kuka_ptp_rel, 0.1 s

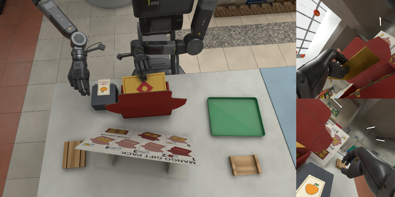R joints 36 97 -69 132 -26 -39 114, 417 -380 162, 57 0 -82, 82 0 57, 13, tips 15 33 124, 24 61 126, 6 60 125, -10 41 66, -21 39 60. L joints 25 -8 -89 87 -88 -98 77, 368 -123 148, 94 21 -28, -29 2 -96, 0, tips 15 -40 123, 24 -54 125, 6 -54 124, -10 -43 56, -22 -42 51. Torso joints 311. Base. Camera 799 -111 894, -40 0 -92, 8 100 -3

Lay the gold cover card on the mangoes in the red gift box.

R: GRIP(12.9)
L: PTP_REL {A1 0.16, A2 0.34, A3 0.04, A4 -0.23, A5 0.24, A6 0.45, A7 0.96}
